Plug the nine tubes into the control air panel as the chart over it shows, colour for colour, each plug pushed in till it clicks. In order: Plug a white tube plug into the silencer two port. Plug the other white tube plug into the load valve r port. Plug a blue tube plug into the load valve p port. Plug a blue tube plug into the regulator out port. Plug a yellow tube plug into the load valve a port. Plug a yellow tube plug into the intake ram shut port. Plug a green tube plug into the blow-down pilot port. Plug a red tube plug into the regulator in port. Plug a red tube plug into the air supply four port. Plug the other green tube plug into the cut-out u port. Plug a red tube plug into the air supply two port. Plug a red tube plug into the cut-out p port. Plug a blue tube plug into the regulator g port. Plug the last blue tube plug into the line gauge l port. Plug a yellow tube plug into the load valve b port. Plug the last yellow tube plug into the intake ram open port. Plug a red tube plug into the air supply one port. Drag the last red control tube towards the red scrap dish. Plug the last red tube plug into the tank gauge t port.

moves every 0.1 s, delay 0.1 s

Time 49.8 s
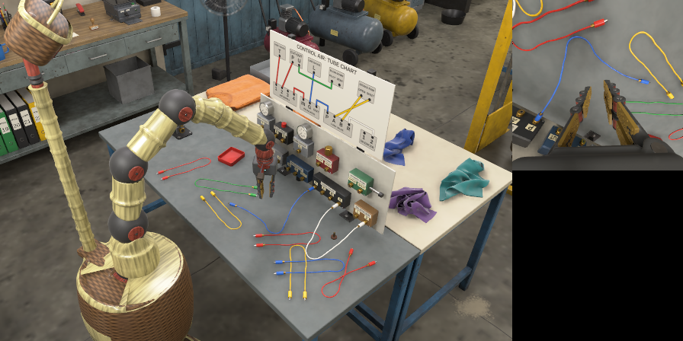C538 R503818625501599510400501504026e437684567

R464503512500462501500
R464504512500462501500
R464504512500463501500
R464504512500463501500
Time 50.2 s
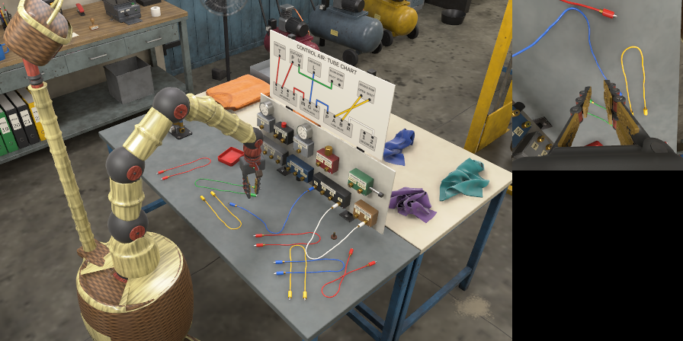C538 R488820631495600508412500452026e432684570

R465507512501463501500
R466515511501463501500
R471524508500469500500
R481531505500480500500
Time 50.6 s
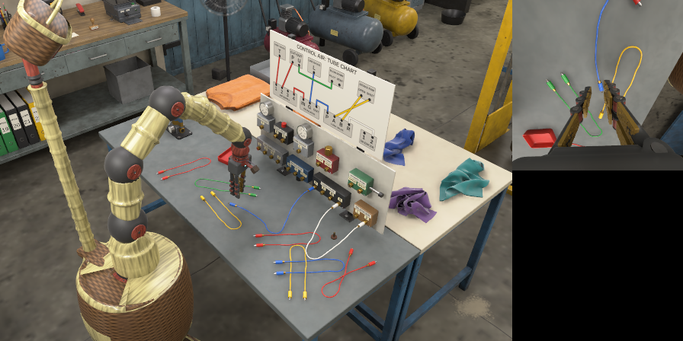C538 R474828636492600504450500413026e430686575

R490531502501490500500
R497524500
R500513499
hold
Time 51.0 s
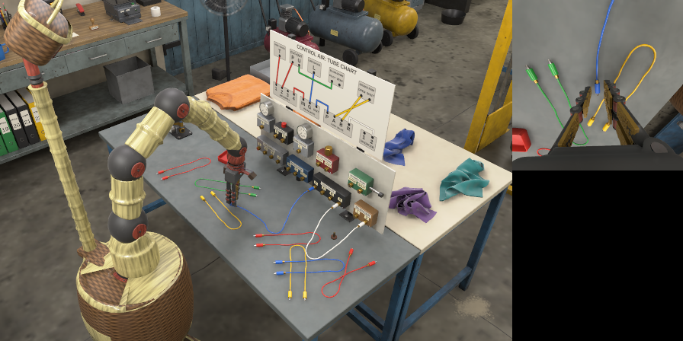C538 R472837637491599505455500411026e432690579

R500499498500500500500
R500498499
hold
hold
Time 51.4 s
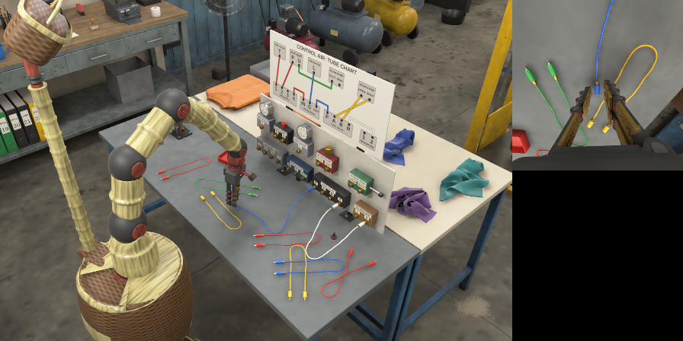C538 R472837636491600504455500411026e433691579

hold
R501498498
hold
hold
hold
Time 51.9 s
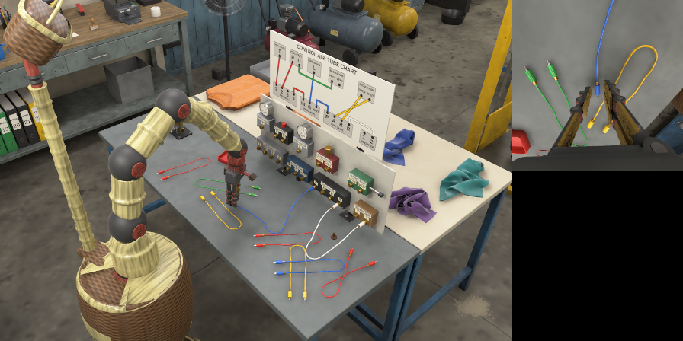C538 R473837636491599504455500411026e433691579

R501500499
R502502498
R503503498500499500500
R502503498
R501504499
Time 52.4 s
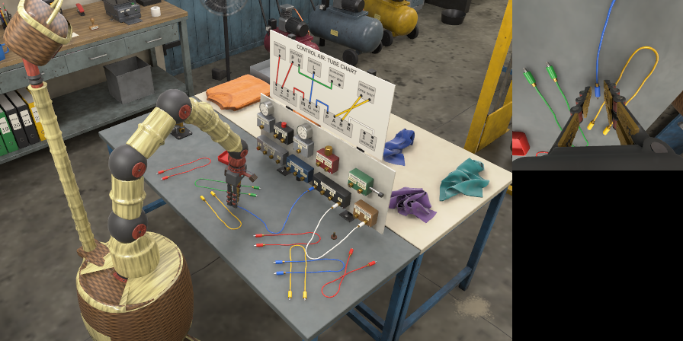C538 R473839636491600504455500410026e434692580

R500504499
R500504499
R500504499
R500505499
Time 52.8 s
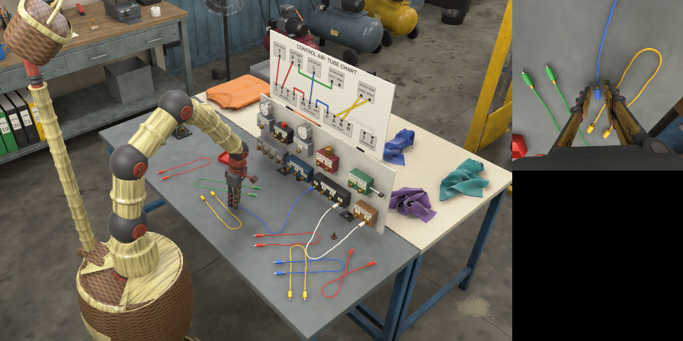C538 R474841636491600504455500410026e435693581

R500504499
R499502499
R500498499
hold
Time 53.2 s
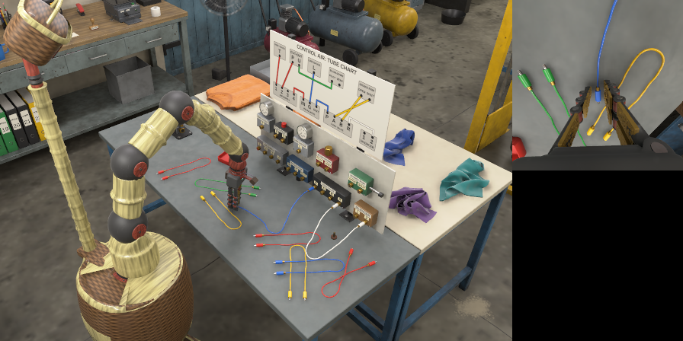C538 R474842636491600504455500410026e435694582

hold
hold
hold
hold
R499500499500500500474
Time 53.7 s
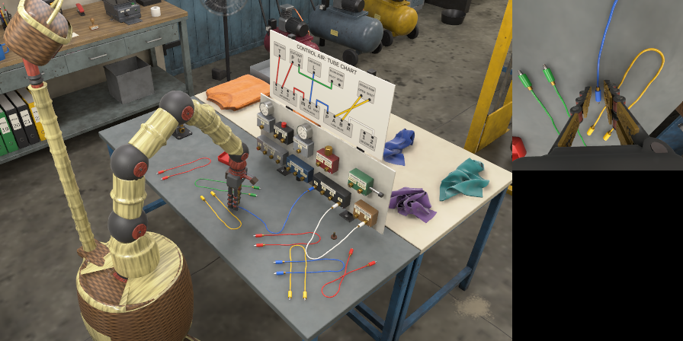C538 R474842636491600504455500410026e435693581

hold
hold
hold
hold
hold
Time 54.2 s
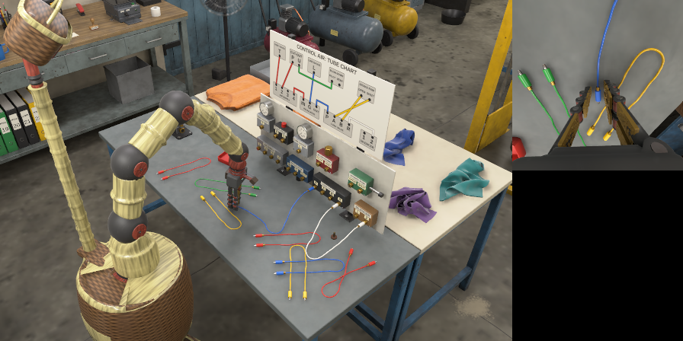C538 R474842636491600504455500410026e435694582

hold
R500499499
hold
hold
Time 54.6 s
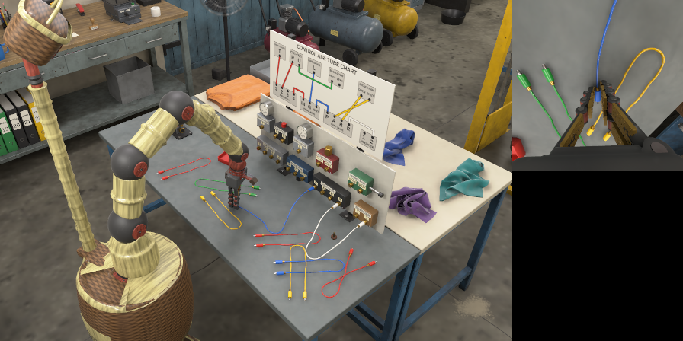C538 R473843636491600504455500410012e435694582

hold
hold
R500487499
R501474499501501500500
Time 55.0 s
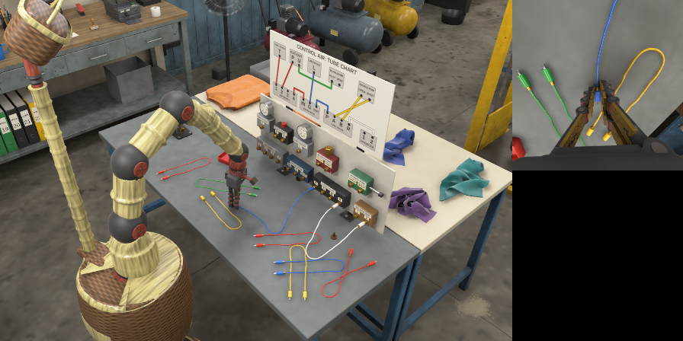C538 R473842636491600504455500410011e435693581

R504455499501505500500
R508443499500510501500
R516435501499518501500
R523435502499527501500
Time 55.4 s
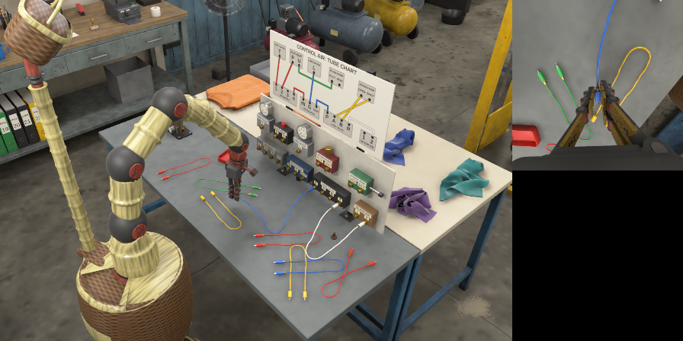C538 R477820636492599506443501418011e429684572

R530437503500534500500
R533440503500538500500
R534444503500540500500
R535451503500540500500
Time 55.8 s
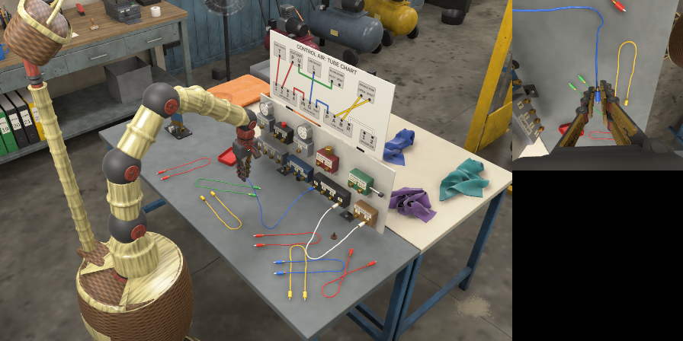C538 R488799638495599510413500450011e426678566

R535466503500540500500
R536483502499540500500
R538505503500540500500
R539524503500540500500
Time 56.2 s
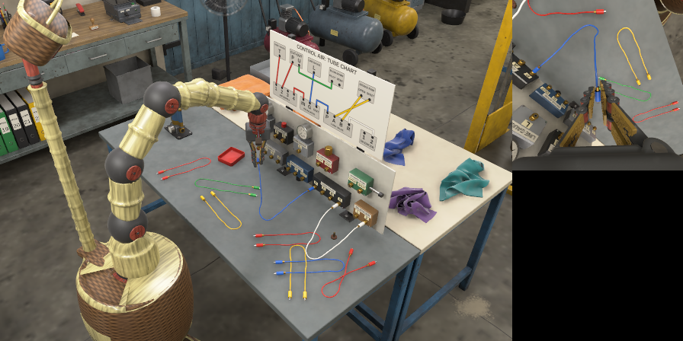C538 R502787639500599510400500505011e432679568

R539541503500540499500
R540550504500538498500
R539554506501535498500
R539551509501530499500
